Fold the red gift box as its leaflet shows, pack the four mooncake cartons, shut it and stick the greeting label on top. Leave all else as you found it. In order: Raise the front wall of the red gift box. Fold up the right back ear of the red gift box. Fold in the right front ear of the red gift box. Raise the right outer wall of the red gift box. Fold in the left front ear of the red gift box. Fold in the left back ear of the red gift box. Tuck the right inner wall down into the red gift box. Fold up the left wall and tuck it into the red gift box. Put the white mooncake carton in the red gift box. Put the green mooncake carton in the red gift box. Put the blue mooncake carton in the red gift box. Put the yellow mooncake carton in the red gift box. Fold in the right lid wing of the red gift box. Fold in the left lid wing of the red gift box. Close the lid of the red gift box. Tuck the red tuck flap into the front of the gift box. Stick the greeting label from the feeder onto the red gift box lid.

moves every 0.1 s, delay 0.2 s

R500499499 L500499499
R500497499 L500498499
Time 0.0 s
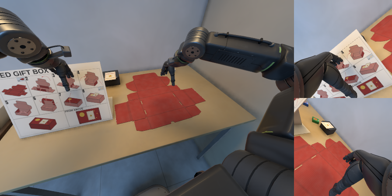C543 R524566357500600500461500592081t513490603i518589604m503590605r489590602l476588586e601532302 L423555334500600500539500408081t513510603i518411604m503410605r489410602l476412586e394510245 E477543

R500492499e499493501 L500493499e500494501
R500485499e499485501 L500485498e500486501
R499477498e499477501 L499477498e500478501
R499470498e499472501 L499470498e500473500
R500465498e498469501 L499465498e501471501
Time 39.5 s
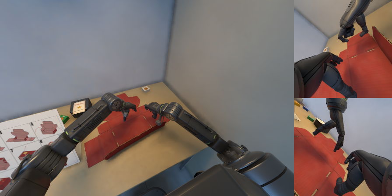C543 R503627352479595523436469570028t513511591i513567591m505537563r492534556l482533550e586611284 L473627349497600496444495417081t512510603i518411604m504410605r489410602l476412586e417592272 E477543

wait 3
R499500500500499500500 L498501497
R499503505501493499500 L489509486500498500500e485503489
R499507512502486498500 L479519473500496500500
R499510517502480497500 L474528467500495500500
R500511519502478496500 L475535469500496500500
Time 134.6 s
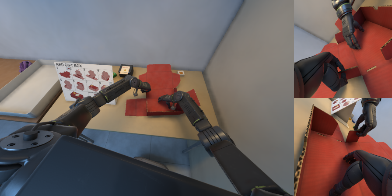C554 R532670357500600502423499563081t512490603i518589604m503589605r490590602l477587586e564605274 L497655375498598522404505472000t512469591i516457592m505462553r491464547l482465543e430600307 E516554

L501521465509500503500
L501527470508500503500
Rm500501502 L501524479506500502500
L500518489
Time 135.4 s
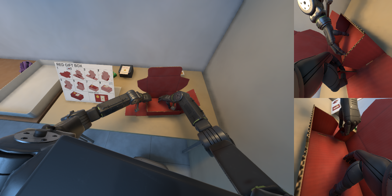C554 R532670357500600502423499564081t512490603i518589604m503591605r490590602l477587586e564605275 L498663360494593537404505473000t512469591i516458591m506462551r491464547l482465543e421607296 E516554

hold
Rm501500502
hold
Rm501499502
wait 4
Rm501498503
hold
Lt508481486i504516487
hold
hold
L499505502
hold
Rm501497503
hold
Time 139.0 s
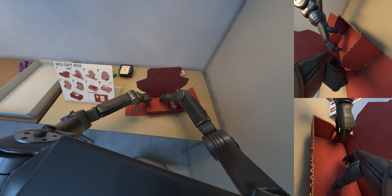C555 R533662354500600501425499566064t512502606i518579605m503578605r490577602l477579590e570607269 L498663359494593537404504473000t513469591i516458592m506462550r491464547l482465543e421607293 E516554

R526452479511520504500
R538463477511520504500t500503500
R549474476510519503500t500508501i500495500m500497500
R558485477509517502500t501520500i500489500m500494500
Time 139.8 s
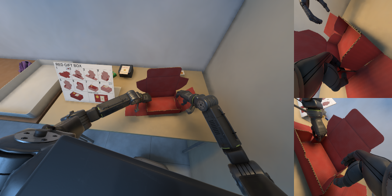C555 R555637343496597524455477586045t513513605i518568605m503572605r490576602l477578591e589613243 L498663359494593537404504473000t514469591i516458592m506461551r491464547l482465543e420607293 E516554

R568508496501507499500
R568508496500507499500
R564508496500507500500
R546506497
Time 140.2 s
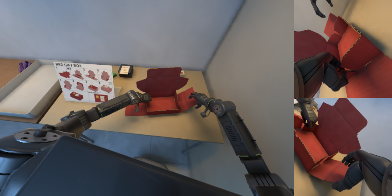C555 R577639341498596527464475590059t513503604i518575605m503575605r490576602l477578591e597609235 L498663359494593537404504473000t514469591i516458592m506461551r491464547l482465543e420607293 E516554

R525503498
hold
hold
R500499500
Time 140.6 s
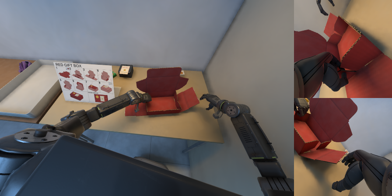C555 R594642340500596527469474592060t512503604i518575605m503575605r490576602l477578591e602605233 L498663359494593537404504473000t514469591i516458592m506461551r491464547l482465543e420607293 E516554

hold
R498504505500499499500 L499501499
R494514514500497499500 L499500500t508480485i504515488
R489519517501496500500
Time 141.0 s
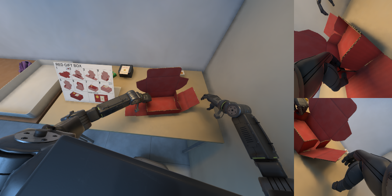C555 R595642340500596527469475592060t512503604i518575605m503575605r490576602l477578591e602605233 L498663359494593537404504473000t514469591i516458592m506461551r491464547l482465543e420607293 E516554

R484519512 L499500501
R479509504502499500500
R473496499503501501500
R466487496504503501500
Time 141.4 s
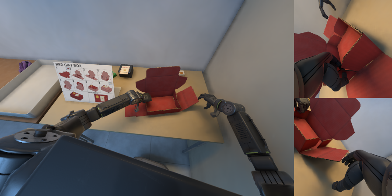C555 R592647344499596527466474590060t512503604i517575605m503575605r490576602l477578591e600607238 L498663359494593537404504473000t515469591i516458592m506461551r491464547l482465543e420607294 E516554

R462484496504506500500
R460484495504509500500i501500500
R459485495504510500500e466524493
R459487495504511500500
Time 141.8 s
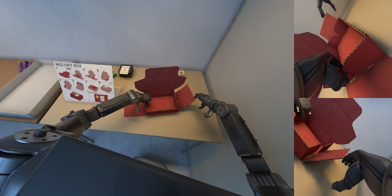C555 R583645344499595531469471590060t512503604i517575605m503575605r490576602l477578591e596610236 L498663359494593537404504473000t516469591i516458592m506461551r491464547l482465543e420607294 E516554

R458492495504510499500 L499501499
R458498495503509499500
R458503495503507499500
R458507495503506499500 Lt505481486i504516487
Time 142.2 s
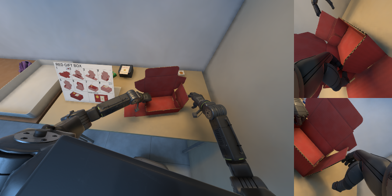C555 R570640343503594535479467592060t512503604i518575605m503575605r490576602l477578591e585618234 L498663359494593537404504473000t516469591i516458592m506461551r491464547l482465543e421607294 E516554

R458509496503505499500
R460514496504504499500i500501499e469509494
R464521496506502498500e483505493
R471522496506500498500e494502494
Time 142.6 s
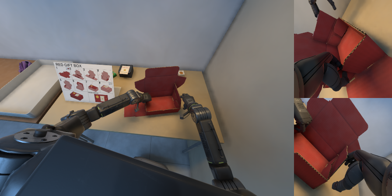C555 R557642342507593537486464592060t512503604i518575605m503575605r490576602l477578591e571624232 L498663359494593537404504473000t516469591i516458592m506461551r491464547l482465543e421607294 E516554

R482517497i501500500e499501496
Re500500499
Ri502499501
hold
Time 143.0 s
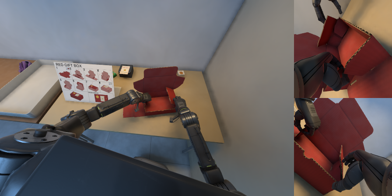C555 R547648341509590543487459590060t512503604i517577604m503575605r490576602l477578591e566625230 L498663359493593537404504472000t517469591i516458592m506461551r491464547l482465543e421607294 E516554

Ri502498501
Lt503481487
hold
R499500500500499500500
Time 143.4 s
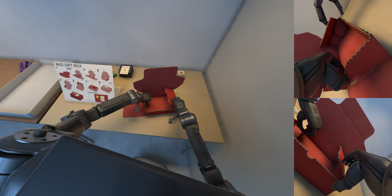C555 R546649341509590543487458590061t512503604i517577605m503575605r490576602l477578591e566625229 L498663359493593537404504472000t517469591i516458592m506461551r491464547l482465543e421607294 E516554

R499502502499493500500i502498501
R500504505499485499500i502497501
R501505507498480499500
R502506508497478499500i501498500
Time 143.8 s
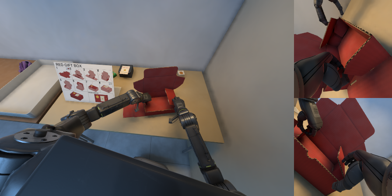C555 R546649341508590543485458590060t512503604i518576605m503575605r490576602l477578591e568625230 L498663359493593537404504472000t517469591i516458592m506461551r491464547l482465543e421607294 E516554

R502506507495478498500
R502507507494478496500
R502507506493478494500i500500499
R502506505492479493500
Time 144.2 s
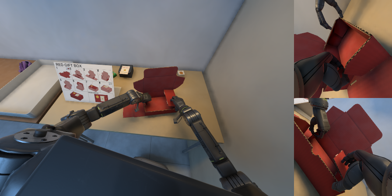C555 R545651344500591542464461585059t513503604i519574606m503575605r490576602l476578591e582619237 L498663359493593537404504472000t517469591i516458592m506461551r491464547l482465543e421607294 E516554

R502505503491480492500i499501500
R501504502489480491500i499501500 Lt502481488i504516486
R501503502487481492500
R502502501486483493500t499501501
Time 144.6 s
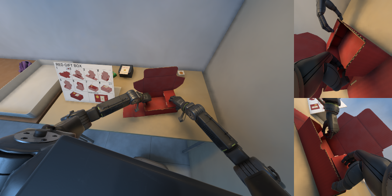C555 R546653345498594534443471577060t513502604i518575605m503575605r490576602l476578591e593608247 L498663359493593537404504472000t517469591i516458592m506461551r491464547l482465543e421607294 E516554

R502500501489488496500
hold
Rt499502500
Rt499503500i500497500r500495500l500495501
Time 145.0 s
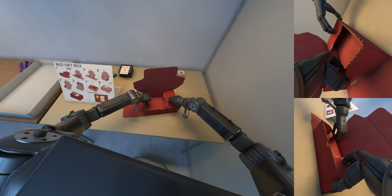C555 R546654345501598521427486567061t513502605i518575605m503576605r490576602l476578591e597600257 L498663359493593537404504472000t517469591i516458592m506461551r491464547l482465543e421607294 E516554

Rt499509500i500493500m500497500r500494500l500494501
Rt500516500i500491501m500495500
R499499499498500496500t500513500i500494500m500496500 L500500500
R498497500494501490500t500508499i500496500m500495500r500496500l500497500
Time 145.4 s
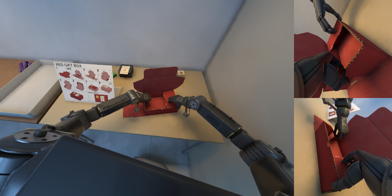C555 R546654345500598519426488566058t514503605i517572605m503576605r490572602l477573592e597599258 L498663359493593537404504472000t517469591i516458592m506461551r491464547l482465543e421607294 E516554

R496494501491501484500i500496500m500495500r500493500l500494500 L500499501i505517485
R496492502490501481500t499502499i500496500m500494500r500492500l500493500
R497492502492498481500t499501500m500495500r500493500l500493500
R499493502496493484500i500497500m500496500r500495500l500495500
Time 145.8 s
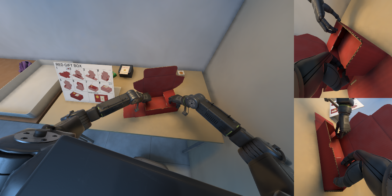C555 R546653345509599514425497567043t514513605i517566605m503571605r490567602l477569592e595598261 L498663359493593536404504472000t517469591i516458592m506462551r491464547l482465543e421607294 E516554

R500496502500488487500m500497500r500496500l500496500
R501498502503483490500t499491500i500510500m500509500r500515500l500515499
R502499502504480492500t499495500i500507500m500505500r500511500l500510500
R503499503505479494500t499490500i501514500m500509500r500514500l501510499
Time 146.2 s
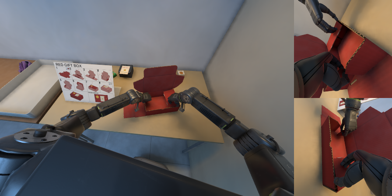C555 R546651346526596509423516562038t513514605i517563606m503565605r490560602l476562592e593595267 L498663359494593536404504472000t517469591i516458592m505462551r491464547l482465543e421607294 E516554

R502500502504484496500i501511499l501503499 Lt501482488
R501500501i501510499
Ri500506499
hold
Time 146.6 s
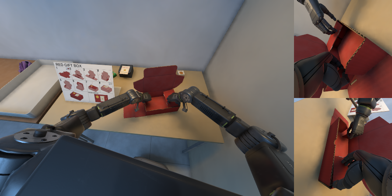C555 R547651347531593520413519545057t512505605i518575606m503574605r490575602l477574592e593593268 L498663359494593536404504472000t517469591i516458592m505462551r491464547l482465543e421607294 E516554

Ri500501500
Ri500499500 L500499499
Ri500498500
Ri500497500
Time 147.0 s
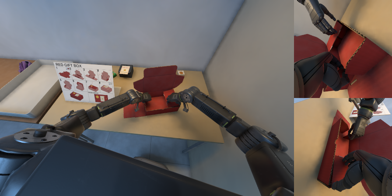C555 R547651347531593521411519542063t512503605i518580605m503575605r490576602l477575591e593593268 L498663359494593536404504472000t517469591i516458592m505462551r491464547l482465543e421607294 E516554

hold
Ri500497501
Ri500497501
R501499498500499500500i500497501
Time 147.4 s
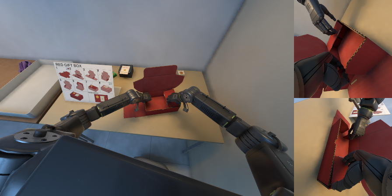C555 R547651347531593521411519542062t512503605i518578605m503575605r490576602l477575591e594593268 L498663359494593536404504472000t517469591i516458592m505462551r491464547l482465543e421607294 E516554

R502499497501497500500i500497500 L501499498
R502499498503492501500i500497500 L501498498501500499500
R503500500504486502500 Lt500482488i505517484
R503501502506481503500
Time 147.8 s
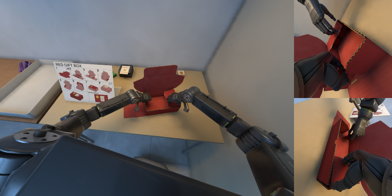C555 R547650347530593523411519541060t512503605i517576605m503576605r490576602l477575591e594593267 L498662359494593536404504473000t517469591i516458592m505462551r491464547l482465543e421607294 E516554

R504502503507479504500i501499500
R504503503507478505500
R504503504507478505500i501500500
R504504504507479506500
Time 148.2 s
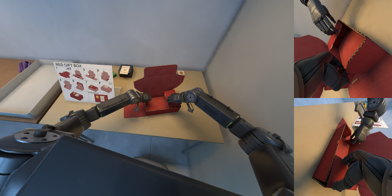C555 R548651348521592534404514522060t512503605i517574605m503576605r490576602l477575591e596593266 L498662359494593537404505472000t517469591i516458592m505462552r491464547l482465543e420607293 E516554

R504506506506480508500
R504509507505482511500
R504512508504483515500t501502500
R502511507503488513500i500499500
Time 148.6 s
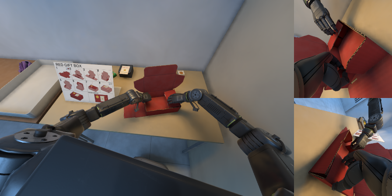C555 R548652350505590543400506500062t512501604i518575605m503576605r490576602l477575591e595593266 L498662359494593537404505472000t517469591i516458592m505462552r491464547l482465543e420607294 E516554

R501506503503493509500
hold
R500501499501499501500
Lt499482488i505518483
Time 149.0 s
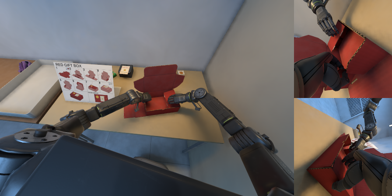C555 R549655352487588546401493487061t512503605i518576605m503576605r490576602l477575591e590596268 L498662359494593537404505472000t517469591i516458592m505462552r491464547l482465543e420607293 E516554

hold
R501501500i500494501m500496500r500496500l500494501
R503504503500498499500i500494500m500495500r500495500l500493501
R505508505m500495500
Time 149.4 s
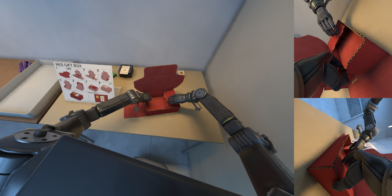C555 R549655352486588546401492486060t512503605i518576605m503575605r490576602l477575591e589597268 L498662359494593537404505472000t517469591i516458592m505462552r491464547l482465543e420607293 E516554

R505511504500498500500m500495500r500495500l500496500
R505513502i500494500m500495500r500495500l500497500
R505512500i500494500m500495500r500495500l500497500
R504511500i500499500m500495500r500495500l500497500
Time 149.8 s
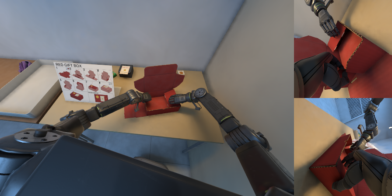C555 R550658354485588545402492484055t513503604i518573605m503569605r490570602l477567592e587597270 L498662359494593537404505472000t517469591i516458592m505462552r491464547l482465543e420607293 E516554

R504509500t500499500m500495500r500495500l500496500
R504507500t500509500i500496500m500498499r500497500l500499500
R504506500i500495500
R504505500
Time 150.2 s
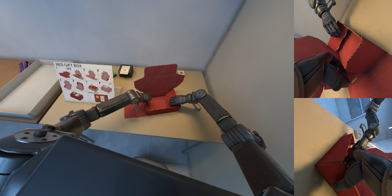C555 R551661354485588545402492484052t513503605i518571605m503565605r490564602l477563592e584597271 L498662359494593537404505472000t517469591i516458592m505462552r491464547l482465543e420607293 E516554

R505504500t500506500i500494500m501496500r500497500l500498500
R505503500t500505499i500493500m501495500r500495500l500496500 Lt498482489
R505502500t500505499i500493500m500495500r500495500l500495500
R505502499t500505500i500493500m500495500r500495500l500496500
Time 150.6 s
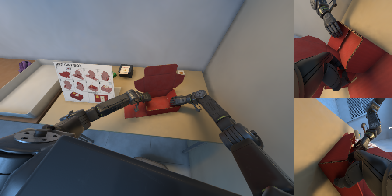C555 R552663354485588545402492484039t513513605i517567605m503563605r490562602l477563592e583597272 L498662359494593537404505472000t516469591i516458592m505462552r491464547l482465543e420607293 E516554

R506502499t500506500m500495500l500496500
R506501500t501507499i500493499m500495499r500497500
R506500500t501509499i500492499m500493499r500496500l500496500
R505500500t501509499i500492499m500493499r500496500l500496500
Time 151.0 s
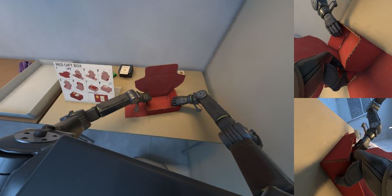C555 R554664354485588545402492484031t512517604i517562605m503559605r490556602l477558592e582597273 L498662359494593537404505473000t515469591i516458592m505462552r491464547l482465543e420607293 E516554

R504499499t501509498i500492499m500493499r500496500
R503499499500500499500t501511498i500492499m500493499r500496499l500496500
R503498499500501498500t501512497i500492498m500492498
R502498499501502496500t501513497i500492498r500496499l500497500
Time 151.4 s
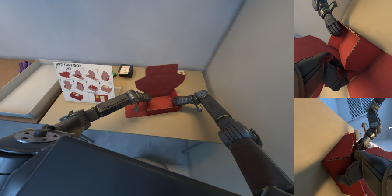C555 R556664355485588545402492484020t513523604i518556605m503555605r490553603l477553592e582597273 L498662359495593537404505473000t514469591i516458592m505462552r491464547l482465543e420607293 E516554

R502498499501503495500t502516496i499491498m501491498r500497499l500497500
R501498499501503495500t502517495i499490498
R501499499501502496500t502519494i499489497m501490497r500497499l500498500
R501499499501502497500t502521493i500489497l500498500
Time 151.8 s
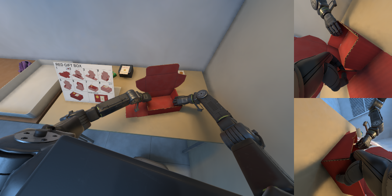C555 R556664355490588546401496486019t513522604i517555605m503553606r489551602l477549592e583597272 L498662359495593537404505473000t514469591i516458592m505462552r491464547l482465543e420607293 E516554

Rt502522493i500489497m500490496
R501499499500501499500t502524492i500488497m500489496
Rt503525491i499488496
hold
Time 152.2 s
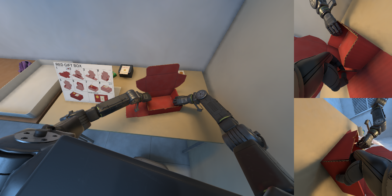C555 R557664355494588547401500487019t513522605i518554605m503552606r489551602l477547592e585597271 L498662359495593537404505473000t513469591i516458592m505462552r491464547l482465543e420607293 E516554

Rt503527489i499487495m501488495r501497499
hold
Rt503529488i500486495
hold
Rt503530487i500485495m500487494
Rt503531486i499484494m500486494
R500498499t504532485m501486493
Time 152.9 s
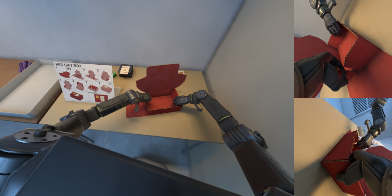C555 R557663355494588547401500487018t513523605i517553605m503552606r490550602l477547592e585597271 L498662359495593537404505473000t513469591i516458592m505462552r491464547l482465543e420607293 E516554

hold
hold
hold
hold
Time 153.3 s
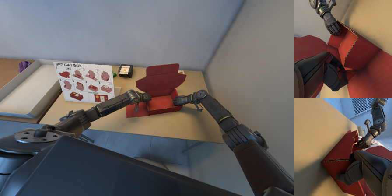C555 R557663355494588547401500487017t513523604i516553605m503552606r490550602l477547592e585597271 L498662359495593537404505473000t513469591i516458592m505462552r491464547l482465543e420607293 E516554

hold
hold
R500498497
R500498496
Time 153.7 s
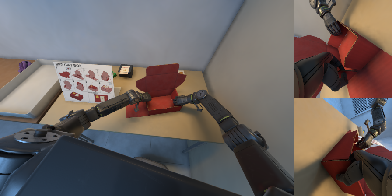C555 R557663355494588547401500487017t513523604i516553605m504552606r490550602l477547592e585597271 L498662359495593537404505473000t513469591i516458592m505462552r491464547l482465543e420607293 E516554

hold
hold
Rt503530486m500486493
hold
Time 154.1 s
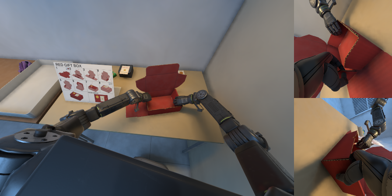C555 R557663354494588547401500487015t513524604i516553605m504552605r490550602l477547592e586597270 L498662359495593537404505473000t513469591i516458592m505462552r491464547l482465543e420607293 E516554

hold
R499498499 Lt503482489
hold
hold
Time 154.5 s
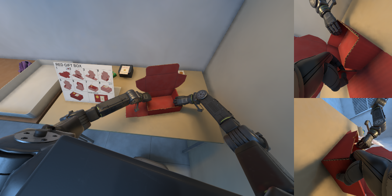C555 R557663354494588547401500487014t513525604i516551605m503550605r490550602l477547592e586597270 L498662359495593537404505473000t513469591i516458592m505462552r491464547l482465543e420607293 E516554

hold
hold
Rt502528487
R500498499
